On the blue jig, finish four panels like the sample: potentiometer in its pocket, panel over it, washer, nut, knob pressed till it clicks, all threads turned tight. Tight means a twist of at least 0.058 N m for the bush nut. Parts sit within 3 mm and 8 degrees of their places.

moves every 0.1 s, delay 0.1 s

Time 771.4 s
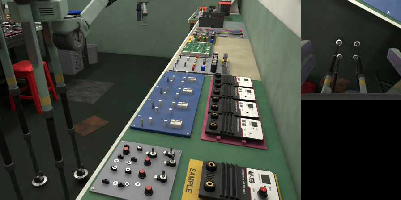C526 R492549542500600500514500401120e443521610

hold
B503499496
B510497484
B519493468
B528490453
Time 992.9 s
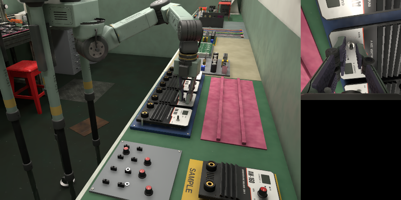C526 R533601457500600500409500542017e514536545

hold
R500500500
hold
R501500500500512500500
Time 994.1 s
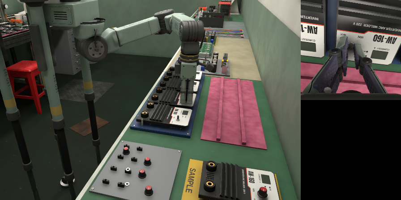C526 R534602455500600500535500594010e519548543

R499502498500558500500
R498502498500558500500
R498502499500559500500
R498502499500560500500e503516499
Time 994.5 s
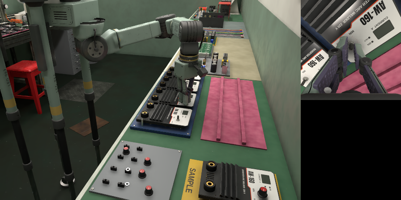C526 R533602454500600500593500536010e520552542

R497502500500559500500e501509501
R497502500500559500500e499497501
R498502501500558500500
R498502502500559500500
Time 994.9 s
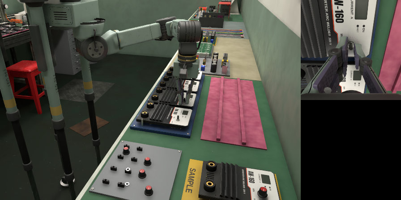C526 R532602454500600500589500453010e520554542

R498502502500559500500e499502503
R499502502500559500500e497492504
R500502503500558500500
R500502503500558500500
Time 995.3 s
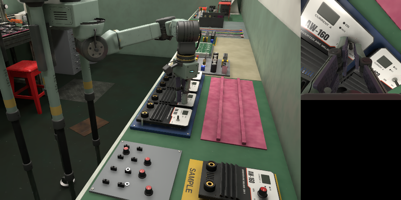C526 R531602455500600500523500403010e520554544

R501502503500559500500e498499504
R501502503500559500500e497493504
R502502503500559500500
R502502502500560500500
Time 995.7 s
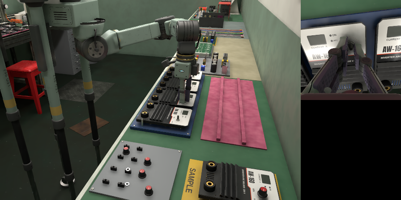C526 R531602456500600500434500425010e519554545

R503502502500559500500
R502502501500546500500
R501502500500524500500
hold
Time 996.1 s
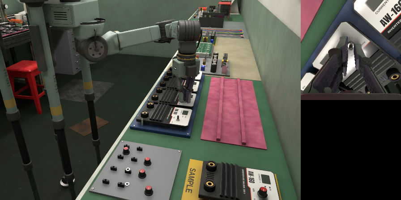C526 R532602457500600500405500468010e520558545

R500502500
hold
R500500500500500500500
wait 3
R500500500500500500507
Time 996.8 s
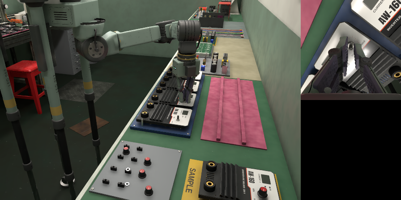C526 R532602457500600500405500469010e520558545

hold
hold
hold
R500500500500490500500
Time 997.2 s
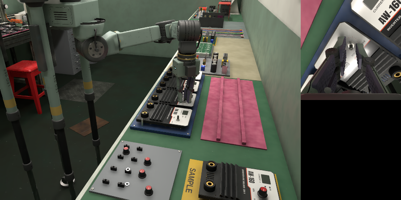C526 R532602457500600500405500469017e520558545

R499500499500468500500
R498500498500450500500
R498500497500442500500
R498500497500439500500
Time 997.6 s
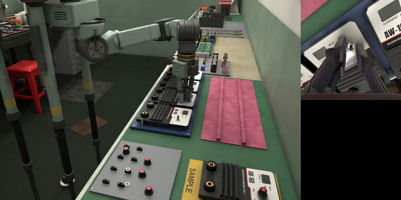C526 R531602456500600500441500420017e519554545

R499500497500440500500
R499500497500440500500
R500500497500440500500
R501500497500440500500
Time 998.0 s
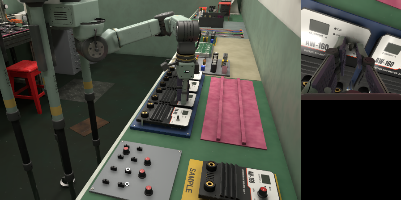C526 R531602455500600500524500403017e518547544

R502500497500440500500
R503500498500439500500
R503500499499438500500
R503500499499439500500
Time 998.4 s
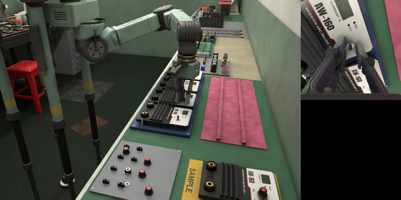C526 R532602454500600500590500456017e517541543

R503500500500440500500
R503500500500440500500e498493499
R503500501500440500500e500501501
R503500502500440500500
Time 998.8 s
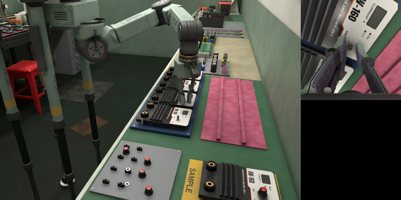C526 R533602454500600500592500540017e516537543

R503500502500440500500e500502501
R502500503500440500500
R501502503500441500500e499501503
R500502504500440500500e500504502
